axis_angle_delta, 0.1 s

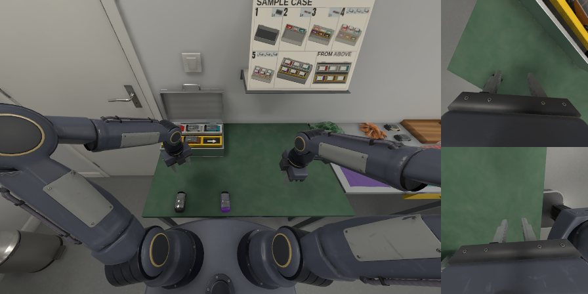R 319 -262 157, 0 0 -100, -100 0 0, 30. L 391 177 122, 0 0 -100, 57 -82 0, 57. Base. Head 0 52. Camera 47 0 706, 61 0 -79, 0 -100 0

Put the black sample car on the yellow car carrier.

right position: 0.0 0.0 0.0
left position: -3.1 0.4 -1.1; rotation: 0.00 0.01 -1.00 8.5
base: 0.0 0.0 0.0
